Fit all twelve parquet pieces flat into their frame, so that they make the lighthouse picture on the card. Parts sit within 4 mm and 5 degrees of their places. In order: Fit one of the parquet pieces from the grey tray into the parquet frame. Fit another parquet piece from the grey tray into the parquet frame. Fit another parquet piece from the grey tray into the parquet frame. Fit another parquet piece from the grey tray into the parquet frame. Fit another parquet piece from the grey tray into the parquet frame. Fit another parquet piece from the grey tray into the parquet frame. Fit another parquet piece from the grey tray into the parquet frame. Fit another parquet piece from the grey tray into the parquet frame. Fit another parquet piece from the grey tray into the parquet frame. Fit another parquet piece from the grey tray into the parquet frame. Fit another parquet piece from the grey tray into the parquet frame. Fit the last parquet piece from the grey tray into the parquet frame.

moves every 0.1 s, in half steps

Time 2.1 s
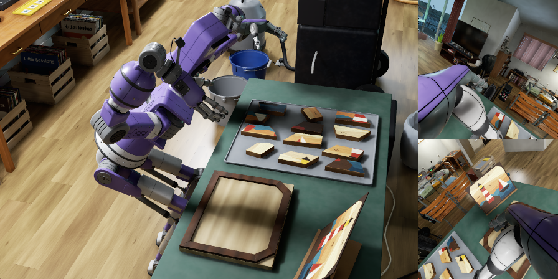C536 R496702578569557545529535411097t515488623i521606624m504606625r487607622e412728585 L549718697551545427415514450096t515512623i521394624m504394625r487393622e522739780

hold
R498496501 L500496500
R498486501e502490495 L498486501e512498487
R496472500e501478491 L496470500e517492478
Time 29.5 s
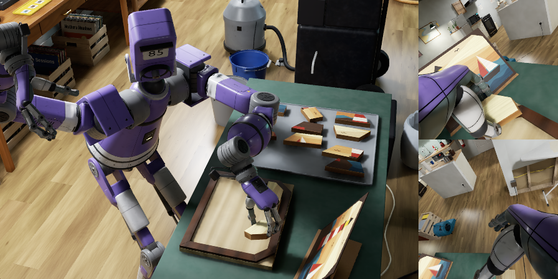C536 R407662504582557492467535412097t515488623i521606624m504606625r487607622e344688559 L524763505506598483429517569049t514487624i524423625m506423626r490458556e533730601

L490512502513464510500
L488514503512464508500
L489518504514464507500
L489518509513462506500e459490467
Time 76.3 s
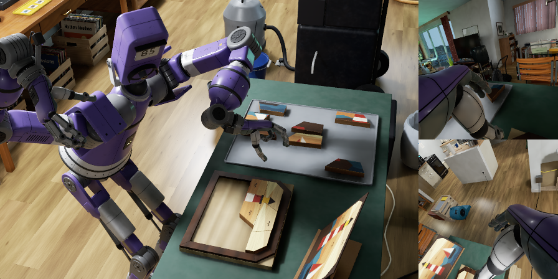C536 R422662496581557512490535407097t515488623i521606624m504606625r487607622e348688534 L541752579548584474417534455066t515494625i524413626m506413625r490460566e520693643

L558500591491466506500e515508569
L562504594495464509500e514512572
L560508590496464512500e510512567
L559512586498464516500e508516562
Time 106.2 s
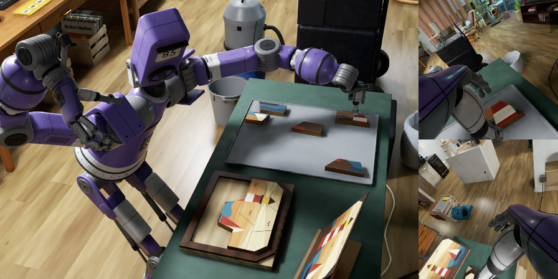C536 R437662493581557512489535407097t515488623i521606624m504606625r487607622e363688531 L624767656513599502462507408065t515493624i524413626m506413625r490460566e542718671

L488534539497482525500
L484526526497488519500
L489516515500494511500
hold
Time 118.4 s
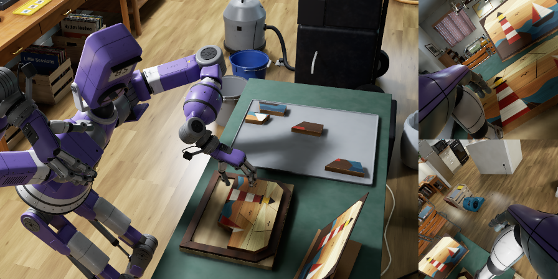C536 R429662466575557532513535407097t515488623i521606624m504606625r487607622e348688484 L511771563525596491408526530065t515493624i524413626m506413625r490460563e492709646

L542456509496516495500t500501500
L560454525494526491500
L567450544495532487500e464496597
L567454566498536484500e452500606
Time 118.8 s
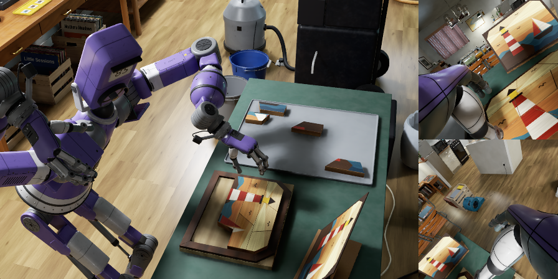C536 R429662466575557532513535407097t515488623i521606624m504606625r487607622e348688484 L522761567528595484416532544066t515493624i524413626m506413625r490460566e487708661

L564460580500536483500e444508607
L555472588505536485500
L550478596510536487500e440520587
L543482597513534488500e447528571
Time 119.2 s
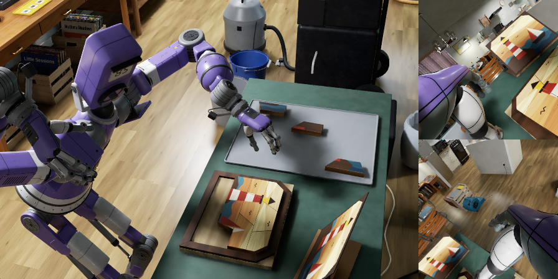C536 R429662466575557532513535407097t515488623i521606624m504606625r487607622e348688484 L534754586533592479435538565066t515494624i524413626m506413625r490460566e475710681

L537488593513532490500e454520553
L534492594514530492500e459516542
L529494594517530495500e467524535
L524498596518530497500
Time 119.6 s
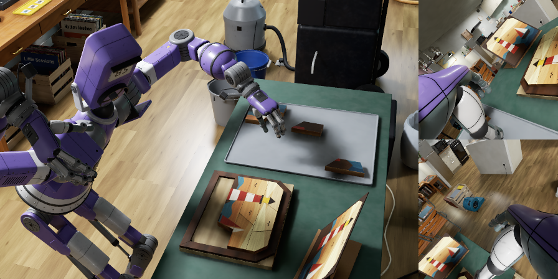C536 R429662466575557532513535407097t515488623i521606624m504606625r487607622e348688484 L541752605534592482453534581066t515494624i524413626m506413625r490460566e466715691

L521502599522532500500
L519506607522534502500
L514508609523534504500
L509512608522534506500
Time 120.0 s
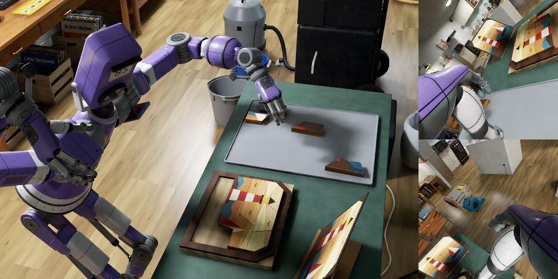C536 R429662466575557532513535407097t515488623i521606624m504606625r487607622e348688484 L545753628530595488473521594066t515494624i524413626m506413625r490460566e463719694

L503516604522534511500e513492488
L498522602520536513500
L492526598519534514500
L486534594516534517500
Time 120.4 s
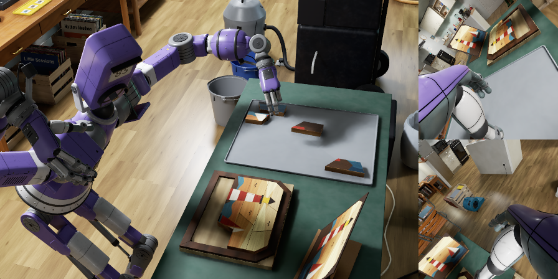C536 R429662466575557532513535407097t515488623i521606624m504606625r487607622e348688484 L544757650520598494496507600066t515494624i524413626m506413625r490460566e466718691

L479538586513534521500
L469544577511534522500
L459548560509532518500
L457548543506528515500
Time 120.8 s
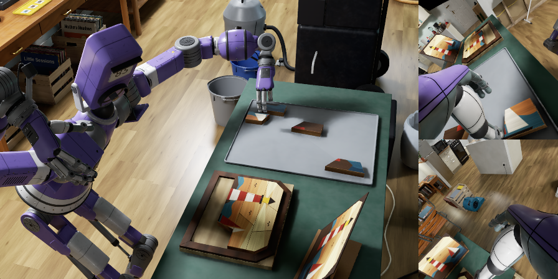C536 R430662466575557532513535407097t515488623i521606624m504606625r487607622e348688484 L537766666506600497519502598066t515494624i524413626m506413625r490460566e471720687

L461540526504520511500
L470530512503512507500e495504509
L483516505502506506500e495500504
L494504500501502502500e503498501
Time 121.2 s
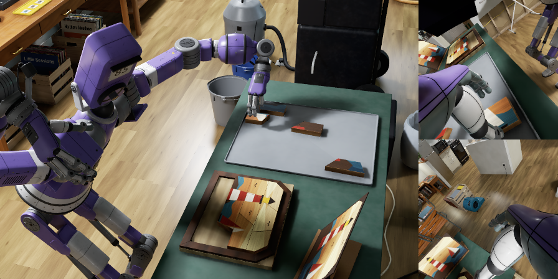C536 R429662466576557532513535407097t515488623i521606624m504606625r487607622e348688484 L531772669500600498529502596066t515494624i524413626m506413625r490460566e470721688

L500502500e503500501
Le502498499
hold
hold
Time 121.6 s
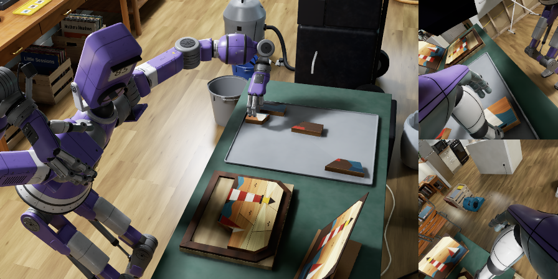C536 R429662466575557532513535407097t515488623i521606624m504606625r487607622e348688484 L531772670500600498530502595066t515494624i524413626m506413625r490460566e470721688

L500512500t500499500i500501500
L500524500501500502500t500497500i500502500m500503500
L500534500t500495500i500504500m500505500
L500534500t500495500i500504500m500505500
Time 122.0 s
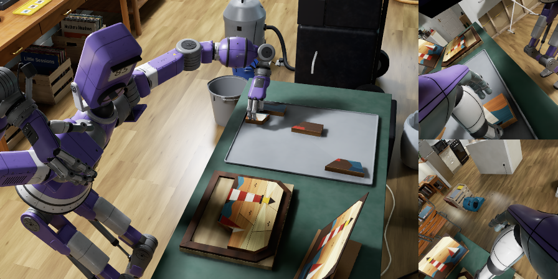C536 R429662466575557532513535407097t515488623i521606624m504606625r487607622e348688484 L531777670499600498530502596059t515490624i524416626m506417625r490460566e471723688

L500526500t500495500i500504500m500505500
L500516500t500496500i500505500m500505500
Lt500496500i500505500m500505500
Lt500501500i500505500m501500500
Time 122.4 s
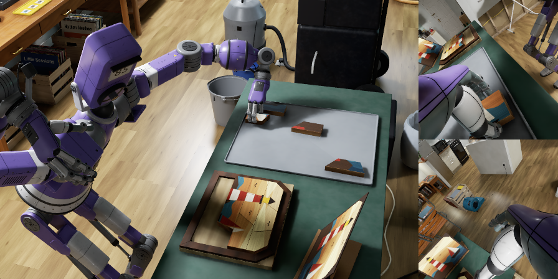C536 R429662466575557532513535407097t515488623i521606624m504606625r487607622e348688484 L531780669499600498530502595052t515487624i524420626m506421626r490460566e471724688

Lt500497500i500502500m500502500
Lt501487499i499504500m500506499r500500498
Lt501479497i499508499m500510498r500500497
L500494500t502477496i499510498m500510497r500500497
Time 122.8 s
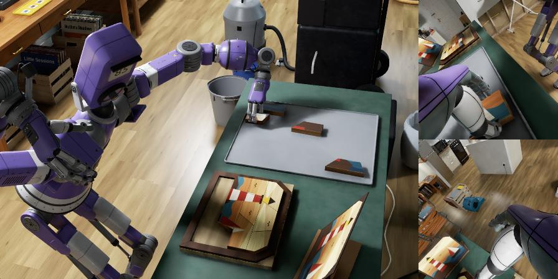C536 R429662466575557532513535407097t515488623i521606624m504606625r487607622e348688484 L531780670499600498530502596049t515486624i524421626m506421626r490460563e471724688

L500484500t501477496i499512498m500512497r500500497
L499466498m500513497r500500497
L503454497502498499500r500500497
L516452487502492495500m499512497r500499497
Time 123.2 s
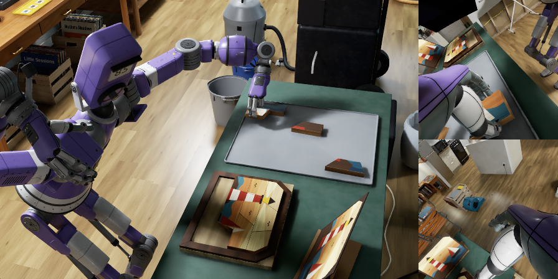C536 R429662466575557532513535407097t515488623i521606624m504606625r487607622e348688484 L531773669500600499529501596049t515486624i524422625m507422625r490460560e470722688

L529458471501486493500
L534456445502480488500e497480499
L532456425500474485500r500499498e489480509
L523456409499472481500e481486516
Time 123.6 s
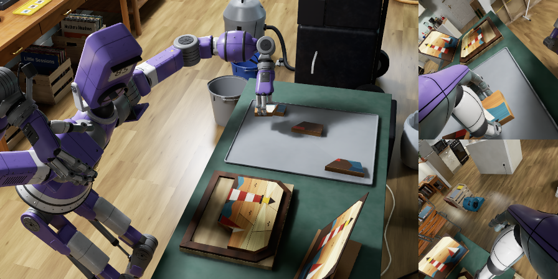C536 R429662466575557532513535407097t515488623i521606624m504606625r487607622e348688484 L538764657509600501513498599049t515486624i524422625m506422625r490458557e470719688

L513462400495470483500e479490517
L505468395493472483500r500499499e482490514
L500474392490474487500
L493478391489474489500
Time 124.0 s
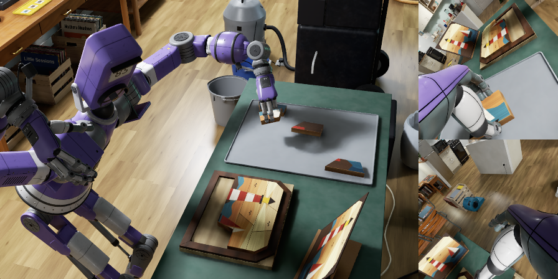C536 R429662466575557532513535407097t515488623i521606624m504606625r487607622e348688484 L540758635519598500493502600049t515486624i524422625m506422625r490457556e467717691

L489480388487474490500
L486482391485476491500
L484486390484476493500e512484487
L481488389485476495500e516476481
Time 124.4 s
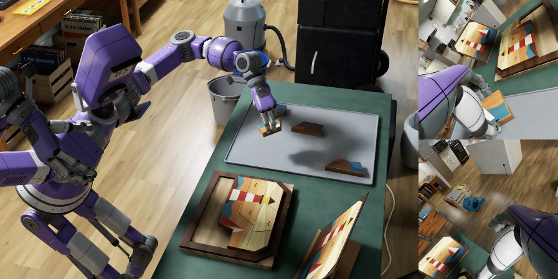C536 R429662466575557532513535407097t515488623i521606624m504606625r487607622e348688484 L537754612525597495476511596049t515486624i524422625m506422625r490457556e468715689

L478490388486478497500e525474471
L477494391485478500500e529476465
L476496391486478502500e532472457
L471496391486478503500e536478451
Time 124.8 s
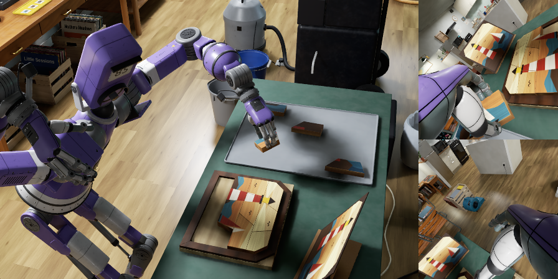C536 R429662466575557532513535407097t515488623i521606624m504606625r487607622e348688484 L533753589526596490461520590049t515486624i524422625m506422625r490457556e474709682

L469496392487478505500e541488442
L469498392485476506500e542486433
L469500392486476508500e542484423
L466502393489476509500e541486414
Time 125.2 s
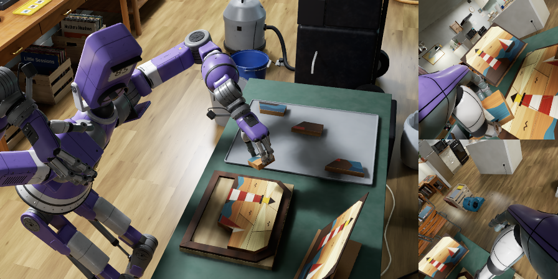C536 R429662466575557532513535407097t515488623i521606624m504606625r487607622e348688484 L526752566524596486445525580049t515486624i524422625m506422625r490457556e483705668

L464504396491476510500e538488407
L463506396492476512500e533490396
L460508395494474511500e529494389
L456512397496474512500e520494384
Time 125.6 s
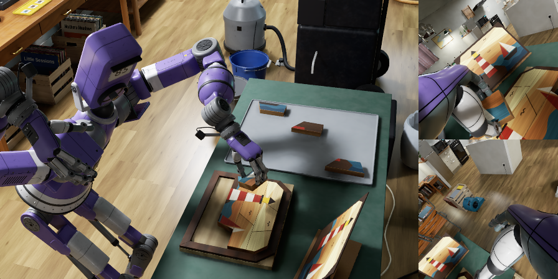C536 R429662466575557532513535407097t515488623i521606624m504606625r487607622e348688484 L518754544518597485430524567049t515486624i524422625m506422625r490457556e490703647

L455512399497474514500e510492380
L450518404500472515500e500494377
L445522408503470514500
L439528413508470514500
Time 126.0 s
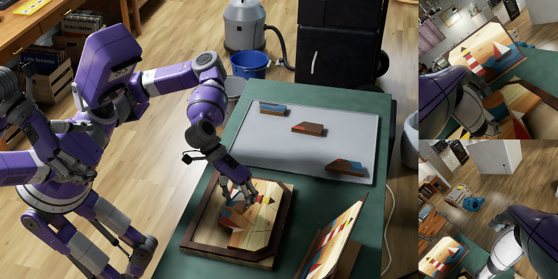C536 R429662466575557532513535407097t515488623i521606624m504606625r487607622e348688484 L507758524510599489415514551049t515486624i524422625m506422625r490457556e490702620

L438534426510470513500
L437538446510472513500e471512402
L441540466510476509500e476522424
L454536486509482505500e487532451
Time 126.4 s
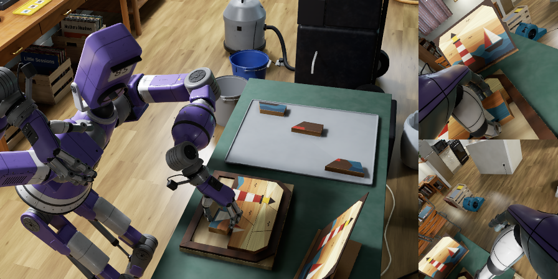C536 R429662466575557532513535407097t515488623i521606624m504606625r487607622e348688484 L494766514503600498406504535049t515486624i524422625m506422625r490457556e485706599

L462530498506486504500e497542471
L482514503
L492506501
L500500500
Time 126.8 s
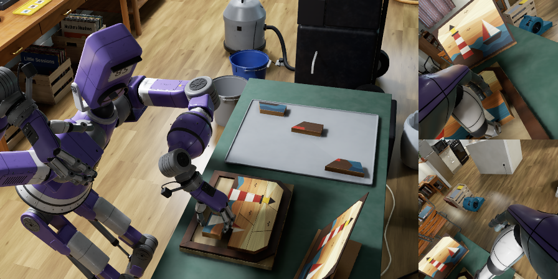C536 R429662466575557532513535407097t515488623i521606624m504606625r487607622e348688484 L490769515502600499405502530049t515486624i524422625m506422625r490457556e485711596

hold
hold
hold
L500516500501500502500e504520500
Re500500500 L499532498e507542497
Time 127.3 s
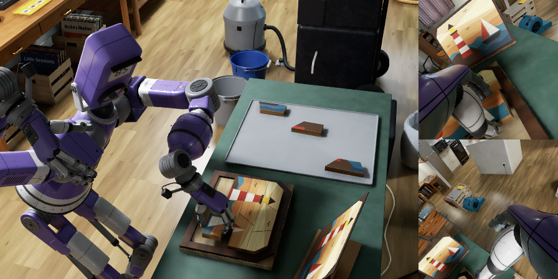C536 R429662466575557532513535407097t515488623i521606624m504606625r487607622e348688484 L490771514501600499405501531049t515486624i524422625m506422625r490457556e485712596

L500538500e506544500
L500530500e504534500
L499522496e502528499
L498516494t500482497i499509499m500509498e500526496
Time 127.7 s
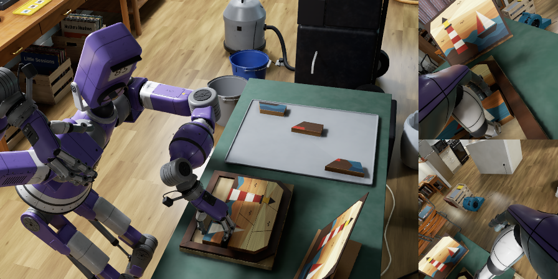C536 R429662466575557532513535407097t515488623i521606624m504606625r487607622e348688484 L490777514501600500405501531049t515486624i524422625m506422625r490457556e486721595

Lt500494500i500503500m500503500e500522496
Lt500501500i500499500m500499500
Lt500501500i500499500m500499500
Lt500501500i500498500m500498500
L500502500t500502500i500498500m500498500
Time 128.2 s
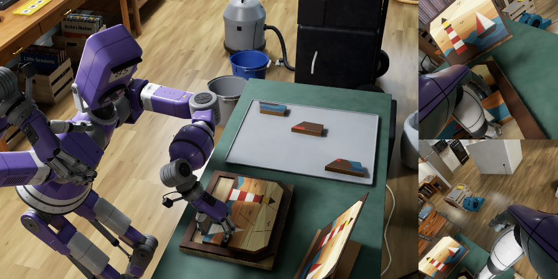C536 R429662466575557532513535407097t515488623i521606624m504606625r487607622e348688485 L490777514501600500405501530054t515488625i524420625m506419626r490457556e486723595

Lt500503500i500496500m500496500
Li500497500
hold
Lm500497500
L500500500499498498500m500496500
